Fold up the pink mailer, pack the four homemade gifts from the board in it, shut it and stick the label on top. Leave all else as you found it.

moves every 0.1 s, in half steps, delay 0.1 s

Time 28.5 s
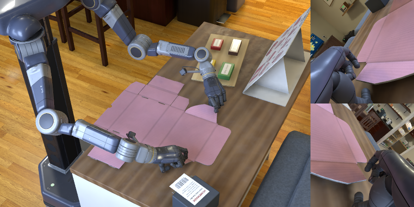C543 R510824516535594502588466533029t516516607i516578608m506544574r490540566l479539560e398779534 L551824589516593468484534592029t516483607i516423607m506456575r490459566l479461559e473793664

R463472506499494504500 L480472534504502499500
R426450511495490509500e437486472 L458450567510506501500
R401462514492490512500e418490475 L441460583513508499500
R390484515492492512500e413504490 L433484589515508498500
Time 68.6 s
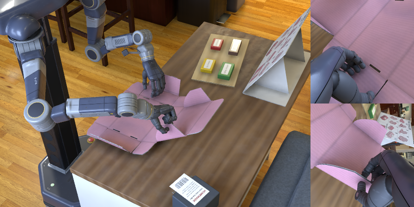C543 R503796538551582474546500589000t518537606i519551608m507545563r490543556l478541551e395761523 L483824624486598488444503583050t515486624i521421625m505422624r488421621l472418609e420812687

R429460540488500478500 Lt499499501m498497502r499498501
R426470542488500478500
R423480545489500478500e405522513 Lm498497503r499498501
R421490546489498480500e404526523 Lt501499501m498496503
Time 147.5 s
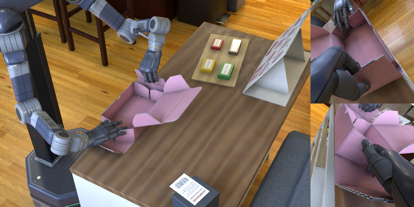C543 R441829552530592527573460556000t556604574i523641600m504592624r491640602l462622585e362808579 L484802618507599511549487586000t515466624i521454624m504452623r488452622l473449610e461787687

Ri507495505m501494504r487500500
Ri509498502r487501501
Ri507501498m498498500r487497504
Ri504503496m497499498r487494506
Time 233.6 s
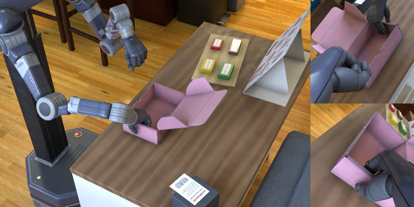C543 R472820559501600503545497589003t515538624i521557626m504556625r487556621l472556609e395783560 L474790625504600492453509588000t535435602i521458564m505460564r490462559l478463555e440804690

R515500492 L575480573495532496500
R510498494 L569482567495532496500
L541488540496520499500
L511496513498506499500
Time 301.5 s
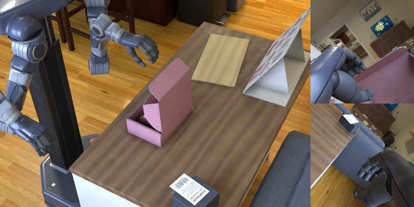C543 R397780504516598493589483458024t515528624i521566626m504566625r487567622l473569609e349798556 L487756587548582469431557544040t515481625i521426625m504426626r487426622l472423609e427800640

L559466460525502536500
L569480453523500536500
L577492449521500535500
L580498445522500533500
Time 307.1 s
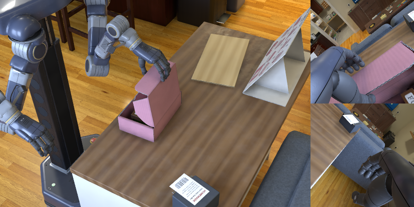C543 R397780504516598493589483458038t514521624i521573626m504573625r487574622l473576609e349798556 L492770583523596486418528550060t515491624i521416625m504415625r488415622l472412609e428793631

L511470497l501501500
R513498506504498499500 L515468498
R554494515515492498500 L520460502497504503500l500501500
R591492523524486496500 L526456509492506508500
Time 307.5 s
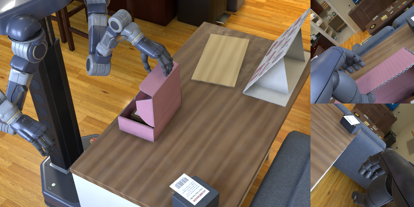C543 R402780506517599498590484459038t514521624i521573626m504573625r487574622l473576609e350796553 L495762582522596485418527551060t515491624i521416625m504415625r488415622l473413609e432787625

R607492526526484497500e517474453 L538464527489510516500
R609492526526484495500e515470452 L547474548486516521500
R606492528528486495500e531474455 L552480566483520524500
R605494527528486495500 L555486578482520528500
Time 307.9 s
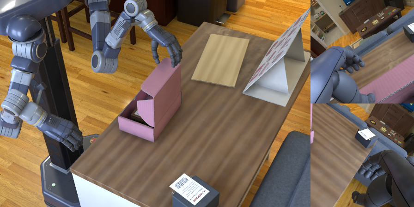C543 R423779511518597519594489467038t514521624i521573626m504573625r487574622l473576609e354792545 L503757588508596475420521556060t515491624i521416625m504415625r488415622l472413609e438779620

R605496527528484495500 L557492578479522530500e580440487
R605498527528486495500 L561502573479520530500e561408475
R600500528526488495500 L559518562481518530500e542374468
R596504529526488497500 L555532549483520531500e547364482
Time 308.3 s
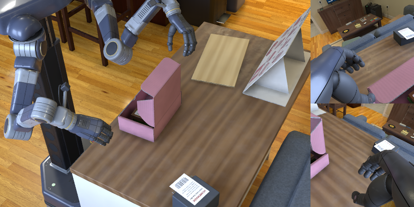C543 R449778519516588544597494477038t514521624i521573626m504573625r487574622l473576609e369786535 L517757605478589460427512567060t515490624i521416625m504415625r488415622l472413609e456756614

R597510533525486499500 L556548538485520533500e573396514
R600512536525486499500 L559560533485518533500e589436539
R603518539527486499500 L553572525485516531500e580484547
R601522541527486501500 L538578513489514526500e568518548
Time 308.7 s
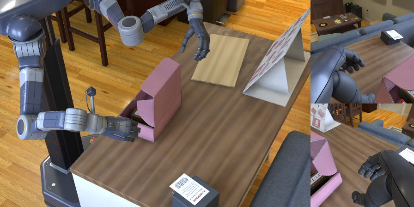C543 R472781527510577563599498487038t514521624i521573626m504573625r487574622l473576609e384782532 L529769612450574454436504576060t515490624i521416625m504415625r488415622l472413609e473741620

R599524540527488501500 L521586500492512523500e544534537
R591520538527488501500 L508582492495510517500
R554512523516494500500 L500550494497506510500
R514502508 L498516499
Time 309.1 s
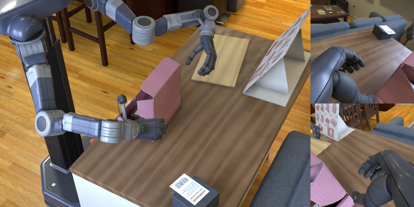C543 R490785535502565576600502496038t514521624i521573626m504573625r487574622l473576609e398779532 L531785611437564456442499581060t515490624i521416625m504415625r488415622l472413609e480747626

hold
hold
R498500501
L500500500
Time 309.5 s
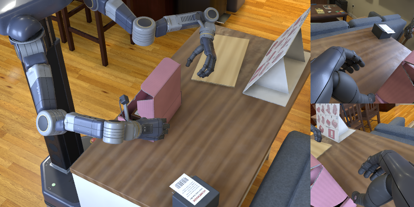C543 R490785535503565576600501495038t514521624i521573626m504573625r487574622l473576609e399779533 L531785611437564456442499581060t515491624i521416625m504415625r488415622l472413609e480748627

hold
R499500502
R498500501
hold
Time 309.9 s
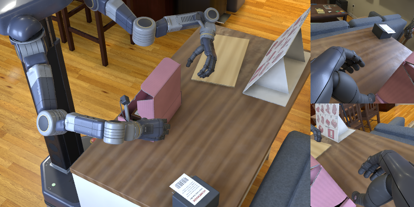C543 R490785535503565576600501495038t514521624i521573626m504573625r487574622l473576609e399779533 L531785611437564456442499581060t515491624i521416625m504415625r488415622l472413609e480748627

hold
hold
B496500500
B483500500
B470500500
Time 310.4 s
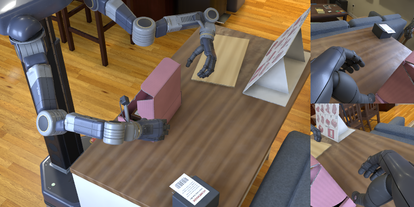C543 R489786535503564576600502495038t514521624i521573626m504573625r487574622l473576609e397779534 L530786611437564456442499581060t515490624i521416625m504415625r488415622l472413609e478748628

B465500500
B471500500
B485500500
hold
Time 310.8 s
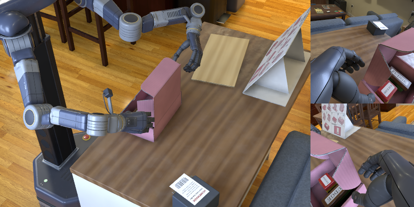C543 R475784544504565576600500495038t514521624i521573626m504573625r487574622l473576609e386779540 L516784620438565455442500581060t515491624i521416625m504415625r488415622l472413609e467748634

hold
R509504498500498500500
hold
hold
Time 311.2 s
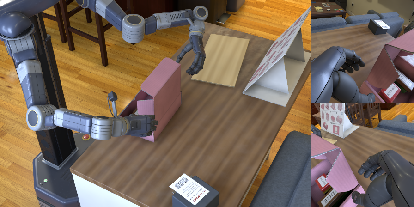C543 R479786541502564576600501496038t514521624i521573626m504573625r487574622l473576609e388779540 L520786617437564456442499581060t515490624i521416625m504415625r488415622l472413609e468748635

hold
hold
hold
hold
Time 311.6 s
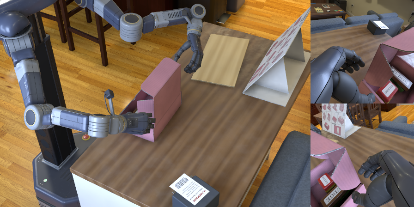C543 R477785542503565576600501496038t514521624i521573626m504573625r487574622l473576609e387779540 L519785618438564456442499581060t515491624i521416625m504415625r488415622l472413609e468748634

R515496513504500507500 L499498483504500507500t500496500i500503500m500503500r500503500l500503500
R528494520508500517500 L497494466508500515500t500489500i500511500m500511500r500511500l500511500
R533496524510500517500 L499496460510500517500i500505500m500503500r500506500l500505500
R531498523508500515500 L498498464508500515500t500498500m500502500r500502500
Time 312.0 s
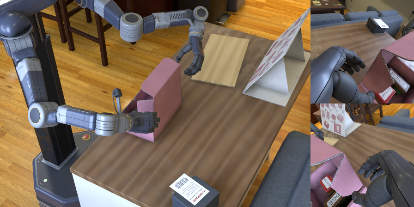C543 R482785545498562579600509496038t514521624i521573626m504573625r487574622l473576609e391776540 L519785613433561458442491581047t515484624i521422626m504422626r488422622l472421609e468747634

R523498523506500510500 L494498469506500508500t500498500i500504500m500504500r500503500l500503500
R516498523 L491498475503500503500t501487498i500510499m500507499r500504500
R510498524 L485498479t500498500i500503500m500503500r500503500l500502500
R509498525 L485498479t500491499i500505499m500504499r500502500l500501500
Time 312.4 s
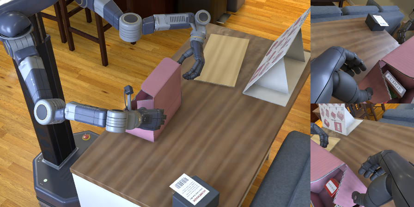C543 R487784550494558581599515497038t514521624i521573626m504573625r487574622l473576609e397773542 L517784605429559461443485581031t516474623i521429625m504426625r488425622l472424609e466747632

R510498524 L486500482t499505501i500498500m500500501r500501500
R508498523 L486500484498500499500t500504501m501500500
R495500519494500490500t501500500 L481500495493500490500t500506501m500499501
R481502517488500478500 L475500508488500478500t501504501m500499500e469504479
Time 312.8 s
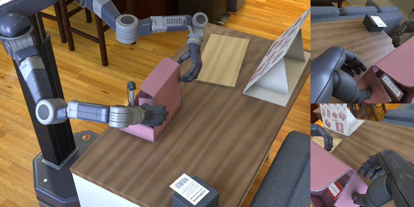C543 R489785555496560580599512496039t514519624i521573626m504573625r487574622l473576609e396776543 L514785602431560460443489581037t514479624i521428625m504427626r488426622l472424609e462747629

R470502517485500473500 L471502515487500473500t501503500e467504478
R470502517485500473500 L470502517487500473500
R475504516487500473500t501501501 L473504515484500475500
R477506516487500473500e462538518 L475506516484500475500t501500500m500501500
